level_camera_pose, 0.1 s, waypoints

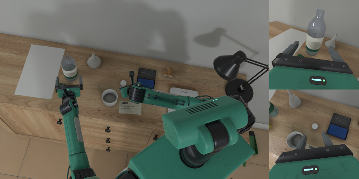R 66 1342 689, -19 79 59, 93 -6 37, 56. L -252 1339 726, -13 27 95, 99 0 14, 110. Camera 1456, 7 89 45, 100 -8 0
R516835422481579559593494537056 L437835431487527595599500514110

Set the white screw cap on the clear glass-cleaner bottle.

R515837427480582554593499537056 L437837434487527595599500514110
